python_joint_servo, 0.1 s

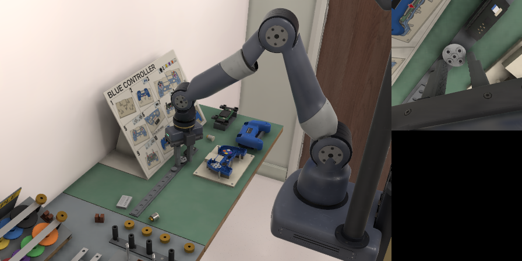R joints -12 36 92 0 53 46, 485 87 23, -1 0 -100, -56 -83 1, 32. Torso joints 459. Base. Camera -60 1180 858, 36 -78 -51, -90 -44 4
arm.servo_j([-0.201, 0.624, 1.609, 0.001, 0.917, 0.795])
arm.gripper.move(0.032)
torso.move(0.459)
base.move(0.000, 0.000, 0.000)

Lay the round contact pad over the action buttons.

arm.servo_j([-0.200, 0.614, 1.608, 0.001, 0.927, 0.794])
